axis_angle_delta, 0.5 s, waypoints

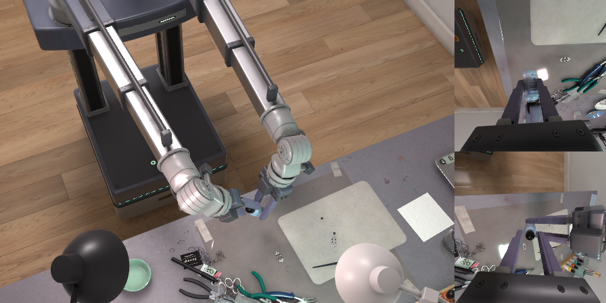R 803 41 129, -5 60 -80, 21 79 58, 33. L 801 76 91, 3 -29 -96, 100 9 0, 28. Camera 1324 -284 1327, -49 24 -84, 41 91 3

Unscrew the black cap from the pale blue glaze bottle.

right position: 0.0 0.0 -0.1; rotation: 0.32 -0.70 0.64 1.4; gripper: 0.0
left position: 0.0 -0.1 0.0; rotation: -0.99 -0.08 -0.12 0.1; gripper: 2.3
